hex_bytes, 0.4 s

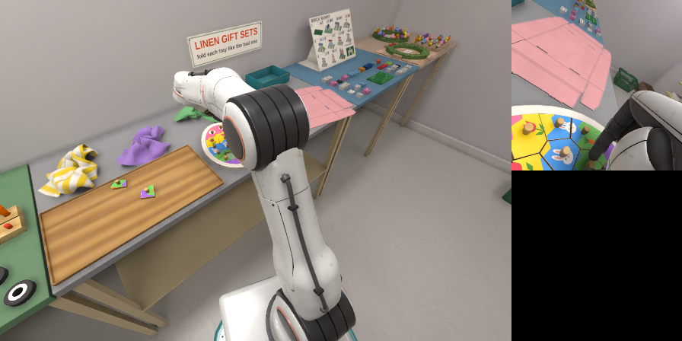R -56 541 659, 6 100 2, 94 -7 33, 4, tips 21 48 176, 23 83 179, 9 64 89, -15 61 80, -31 60 72. Base. Camera 583, 0 74 68, 100 0 0

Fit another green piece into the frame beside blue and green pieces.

8027F775C800800800F148008008008008138007FC7EE87F8057D38707FE7E885A800800800
